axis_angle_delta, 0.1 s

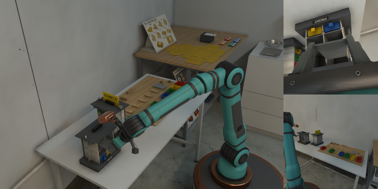R 705 393 163, 52 -25 -82, 43 90 0, 58. Base. Camera 350 1400 1045, 18 -86 -48, -98 -20 -2

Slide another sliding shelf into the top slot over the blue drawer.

position: 0.6 -0.2 0.0; rotation: -0.12 -0.99 -0.06 0.1; gripper: 4.9
base: 0.0 0.0 0.0
